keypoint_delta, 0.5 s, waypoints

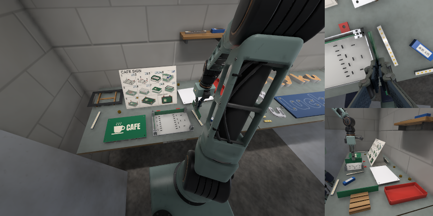R 229 546 460, 1 100 0, 99 -1 14, 3. Base. Head -8 50. Camera 690, 0 77 64, 100 0 0

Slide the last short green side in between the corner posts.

R460518490503500500494500499 B500500500
